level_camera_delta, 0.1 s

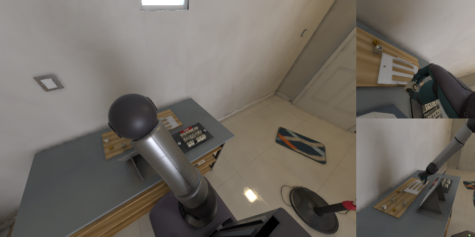R -161 635 536, 20 96 17, 0 -18 98, 17, tips 15 30 124, 23 63 125, 6 62 125, -10 42 56, -22 41 51. Base. Head -31 44. Camera 1518, 0 70 71, 100 0 0

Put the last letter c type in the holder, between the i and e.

R549501495495550500485t501513496i499494498m500494498r500500500l500500500 B500500500
